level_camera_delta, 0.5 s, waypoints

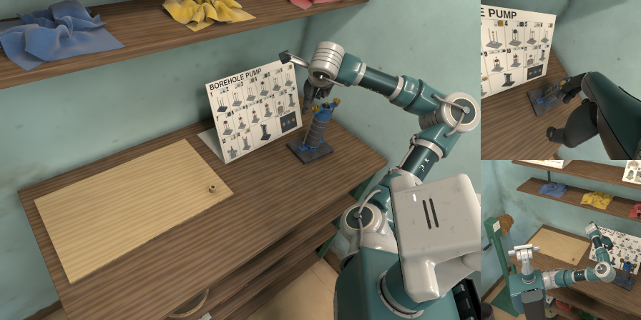R 268 561 789, 0 100 -1, 35 1 94, 50, tips 14 14 124, 23 79 125, 6 79 125, -10 40 66, -22 39 59. Base. Camera 886, 8 72 69, 99 -12 0

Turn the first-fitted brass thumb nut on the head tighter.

done
